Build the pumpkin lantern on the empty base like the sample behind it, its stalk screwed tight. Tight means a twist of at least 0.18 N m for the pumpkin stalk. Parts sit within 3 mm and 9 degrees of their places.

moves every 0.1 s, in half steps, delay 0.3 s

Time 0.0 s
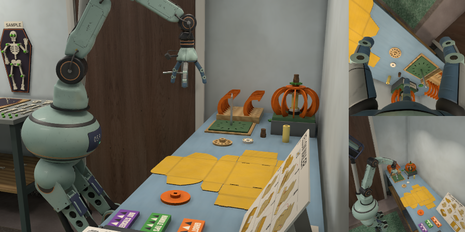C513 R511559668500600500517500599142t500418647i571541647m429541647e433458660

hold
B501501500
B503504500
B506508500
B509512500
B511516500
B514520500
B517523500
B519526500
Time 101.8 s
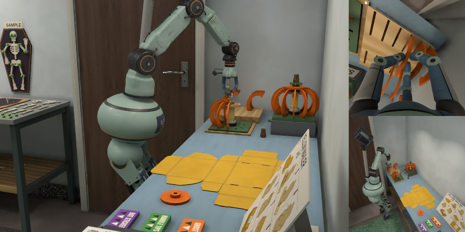C513 R574594792498600497532503595012t500487647i512507647m488508646e520476756

R500486500t500519490i480488487m518489488
R500468500t500522486i476485481m522485483
R500446500t500522487i481485484m518486486
R499430497500504500500i482485485
R497434485500530500500
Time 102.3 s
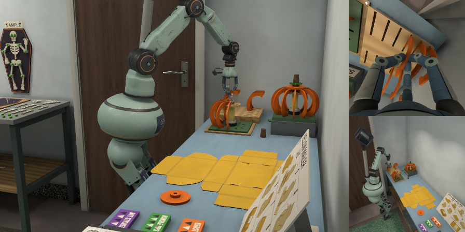C513 R575593792498600497532503595003t500489646i506506645m493506644e519476756

R494454467500556500500m516486486
R496480438501570498500
R498498416501572498500i483484485m516485487
R499506401502570501500
R501508394501570503500
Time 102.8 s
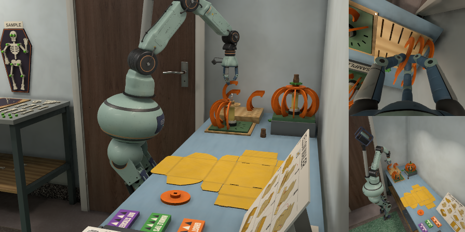C513 R574578788498600497551503586002t500490646i505506644m494506644e513469750

R502510393499568502500
R503512394498566499500i484483485m515484487
R505514399500568500500
R507520412499572502500
R511534449498568503500
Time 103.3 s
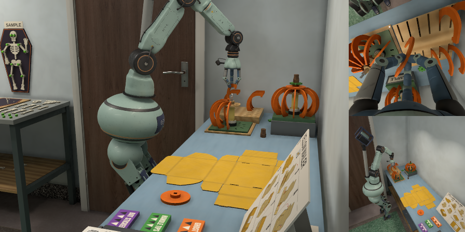C513 R574579762497600500593503536002t500490646i505506644m494506644e510464738

R513544482499560502500
R503536486498536499500t500522486i485483486m514484488
R493520475498512499500
R494508478
R498502492500500500500
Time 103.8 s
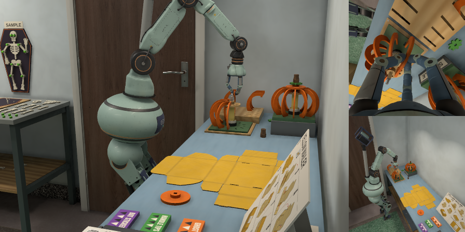C513 R576587744496600502596504473001t500489646i506505644m494505644e514466732

Ri486482486m513484488
R499500502
hold
hold
Rt500523485i486482487m512484489
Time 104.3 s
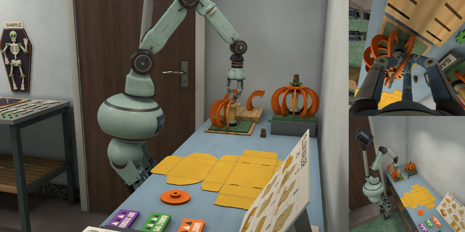C513 R575589740497600501595504468001t500489646i506505644m494505644e515467730

hold
hold
R500502500
R500506500497502501500i488482487m511484489
R497510501496504502500
R497512501i489482488m510484490
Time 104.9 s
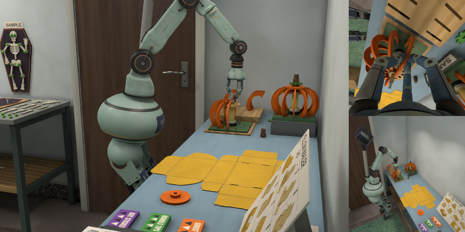C513 R575589740497600501595504468001t500489646i506505644m494505644e515467730

R500510500
R500508500
R500510500
R500510500
R500510500m509484491
